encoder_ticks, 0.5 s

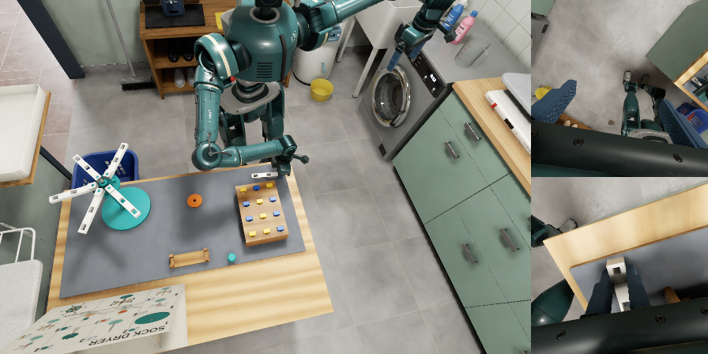R joints 64 37 -96 112 -118 79 18, 358 -119 22, 0 -1 -100, 87 -49 0, 19. L joints 139 53 -110 92 120 -109 39, 414 302 463, 0 0 -100, 0 -100 0, 110. Torso joints 479. Base. Camera 760 -591 1070, -35 34 -87, 59 80 7
2777,2470,959,3319,709,2947,2251,19,3631,2651,801,3097,3411,803,2495,110,479,0,0,2048

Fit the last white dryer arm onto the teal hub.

2835,2528,995,3390,776,2995,2295,0,3630,2652,800,3100,3410,806,2496,110,480,0,0,2048
